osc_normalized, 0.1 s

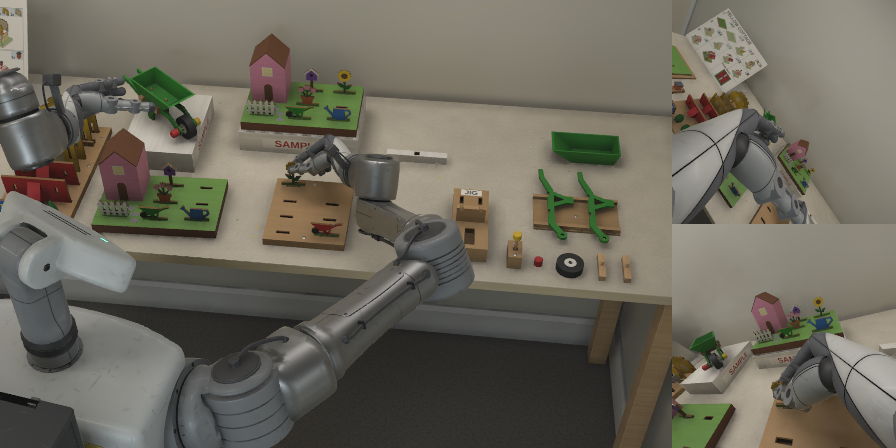R 816 -63 67, -5 83 -56, 100 9 4, 0, tips 17 43 134, 18 56 135, 7 48 75, -11 43 66. L 575 130 374, 72 -66 -21, -60 -74 30, 104, tips 9 10 133, 25 -112 135, 6 -113 135, -11 -113 131. Base. Camera -623 -565 1358, 70 20 -69, 27 -96 -1

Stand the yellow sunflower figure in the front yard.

[-0.002, 0.008, 0.037, 0.000, 0.000, 0.000, 1.00, 0.000, 0.000, 0.000, 0.000, 0.000, 0.000, 0.000, 0.000, -0.011, 0.000, 0.003, -0.012, 0.000, 0.000, 0.000, 0.000, 0.000, 0.000, -1.00, 0.000, 0.000, 0.000, 0.000, 0.000, 0.000, 0.000, 0.000, 0.000, 0.000, 0.000, 0.000, 0.000, 0.000, 0.000]
